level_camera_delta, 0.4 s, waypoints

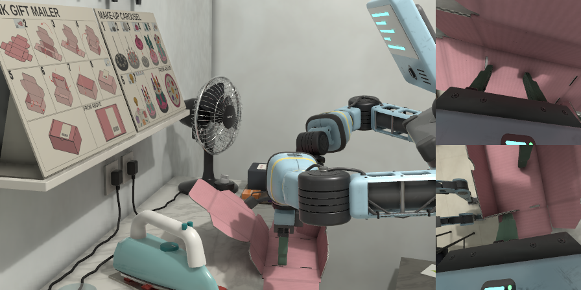R 247 502 1504, -9 90 -42, -99 -4 14, 0. L 166 543 1349, -1 100 0, 14 0 99, 66. Base. Camera 558, 0 20 98, 100 -1 0

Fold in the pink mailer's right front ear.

R518509451500496480500 L502514499500502500501 B501500500
